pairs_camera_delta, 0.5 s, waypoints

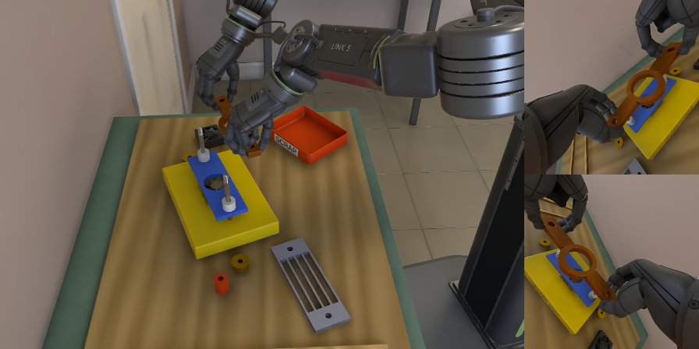R -76 -139 1001, 2 75 66, -81 40 -43, 20, tips 13 23 104, 20 57 105, 5 54 105, -8 34 48, -18 34 43. L -19 -47 895, 2 75 66, 99 -11 9, 20, tips 13 -22 105, 20 -56 106, 5 -53 105, -9 -34 48, -18 -35 44. Base. Camera 757, -3 -75 -66

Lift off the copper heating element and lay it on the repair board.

R: position x=+81 y=+37 z=+76 rotation rx=+0.0 ry=+0.2 rz=-0.4 grip=-15 thumb thumb_x=+0 thumb_y=+15 thumb_z=-5 index index_x=-1 index_y=-7 index_z=-2 middle middle_x=+0 middle_y=-6 middle_z=-2 ring ring_x=-1 ring_y=+2 ring_z=-2 little little_x=+0 little_y=+1 little_z=-1 | L: position x=+80 y=+36 z=+76 rotation rx=+0.2 ry=+0.7 rz=+0.0 grip=-15 thumb thumb_x=+0 thumb_y=-15 thumb_z=-4 index index_x=-1 index_y=+8 index_z=-2 middle middle_x=-1 middle_y=+7 middle_z=-3 ring ring_x=+0 ring_y=-1 ring_z=+0 little little_x=+0 little_y=+0 little_z=+0 | base forward=+0 left=+0 turn_left=+0.0
